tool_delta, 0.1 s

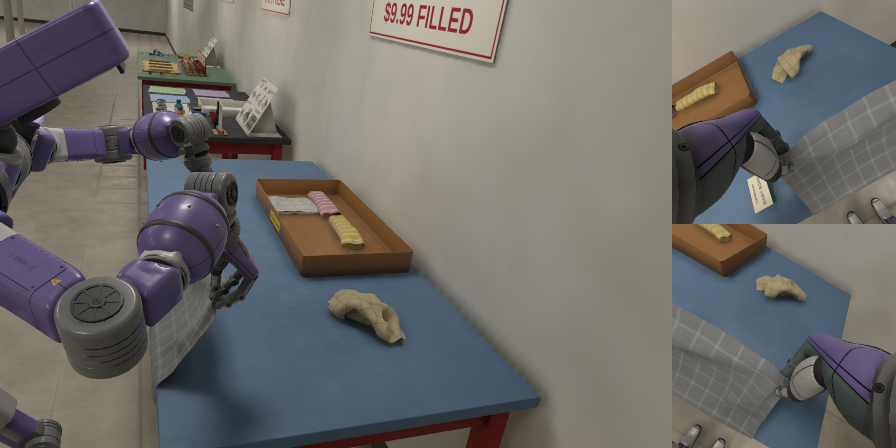R -156 512 861, -40 92 1, 87 37 33, 0, tips 14 41 125, 21 51 126, 4 50 125, -12 47 121. L -261 511 1169, -30 92 -26, -89 -37 -27, 0, tips 16 -40 124, 22 -54 126, 4 -55 124, -13 -50 121. Base. Camera 694, 5 37 93, 99 -12 0

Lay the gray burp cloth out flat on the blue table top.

R499524506497500500500t504520492i498486494m500495498 L498476506503500500500t500486495i499510496m500503499r500500500 B500500500
